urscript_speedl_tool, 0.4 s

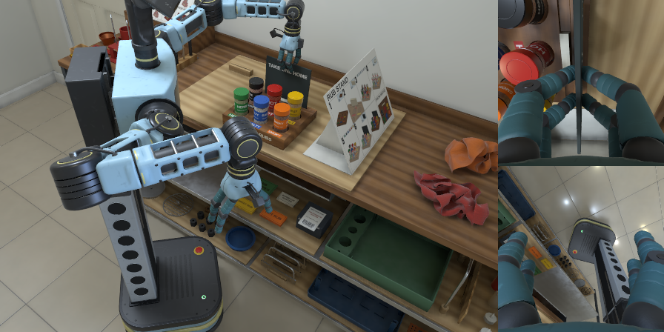R -5 713 622, 0 100 0, -88 0 -48, 112, tips 19 -66 131, 19 66 131, -19 66 131, -19 -66 131. L 169 766 1419, -1 100 -2, 58 2 82, 0, tips 18 5 130, 19 -9 131, -19 -9 131, -19 5 130. Base. Camera 966, 1 67 74, 100 -2 0

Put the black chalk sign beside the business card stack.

speedl(in_tool([0.000, 0.001, 0.000, 0.00, 0.00, 0.00]), a=5) # right
rq_move(0) # right
set_thumb([0.000, 0.000, 0.000]) # right
set_index([0.000, 0.000, 0.000]) # right
set_middle([0.000, 0.000, 0.000]) # right
set_ring([0.000, 0.000, 0.000]) # right
speedl(in_tool([0.000, -0.004, 0.016, -0.02, -0.01, 0.00]), a=5) # left
rq_move(255) # left
set_thumb([0.000, 0.002, 0.003]) # left
set_index([0.000, 0.000, -0.003]) # left
set_middle([0.000, 0.000, 0.000]) # left
set_ring([0.000, 0.000, 0.000]) # left
set_base([0.000, 0.000, 0.000])
